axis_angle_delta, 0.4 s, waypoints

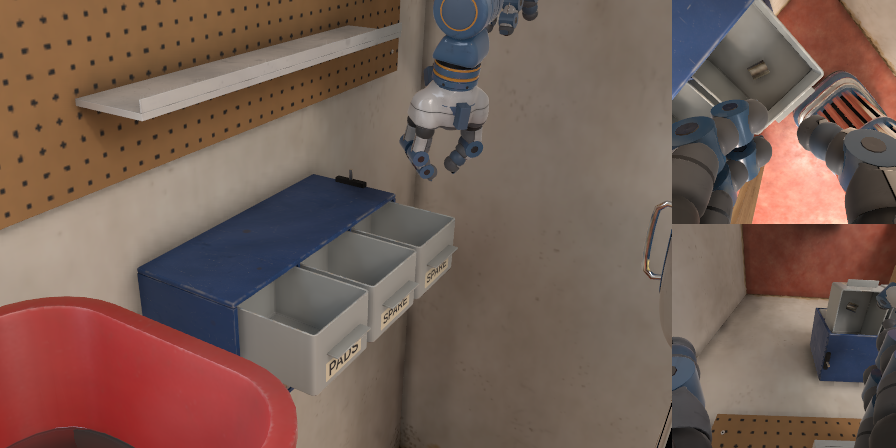R 470 -169 1193, 0 0 -100, 0 100 0, 115, tips 0 -72 116, 15 70 117, -15 70 117. L 490 17 1018, 15 -11 -98, -66 -76 -2, 18, tips 0 21 116, 15 -20 117, -15 -20 117. Camera 110 886 1357, 48 -76 -43, -84 -54 1

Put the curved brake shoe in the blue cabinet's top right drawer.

done
